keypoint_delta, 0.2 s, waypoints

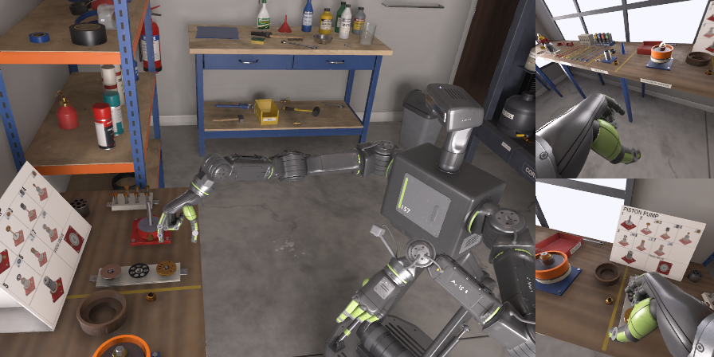R -201 818 941, 3 89 -46, -100 0 -7, 49, tips 15 3 125, 15 90 125, 6 44 75, -10 40 66, -21 39 60. L 247 843 742, -38 89 27, 57 -1 82, 47, tips 15 -4 125, 15 -89 125, 6 -43 74, -10 -40 66, -22 -39 59. Base. Camera 992, 3 54 84, 100 -6 0

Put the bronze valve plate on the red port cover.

R498501500497500499506501499t500500500i500500500m501500500r500499500l500500500 L498501499499500497504500504t500500500i500500500m500500500r500500500l501500500 B532490480
